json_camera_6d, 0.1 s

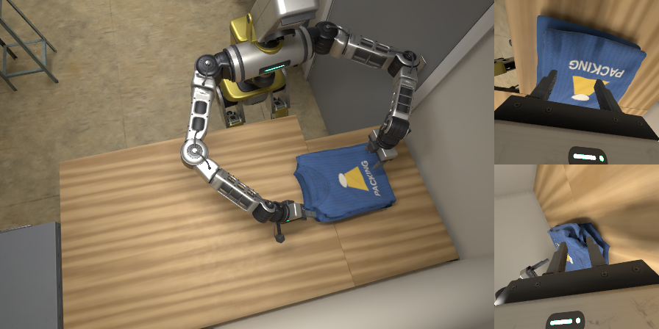R 220 186 1144, 80 17 57, -60 34 73, 36. L 470 -28 1192, -2 42 91, 23 89 -40, 71. Base. Camera 1223, 3 -38 -93
{"right": {"position": [0.220, 0.186, 1.144], "rotation": [0.067, 0.925, -0.374, -0.597, 0.337, 0.728], "gripper": 0.036}, "left": {"position": [0.470, -0.028, 1.192], "rotation": [0.973, -0.203, 0.112, 0.231, 0.885, -0.403], "gripper": 0.071}, "base": [0.000, 0.000, 0.000]}

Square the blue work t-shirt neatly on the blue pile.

{"right": {"position": [0.220, 0.186, 1.144], "rotation": [0.067, 0.925, -0.374, -0.597, 0.337, 0.728], "gripper": 0.036}, "left": {"position": [0.456, -0.038, 1.201], "rotation": [0.973, -0.204, 0.110, 0.231, 0.880, -0.415], "gripper": 0.064}, "base": [0.000, 0.000, 0.000]}
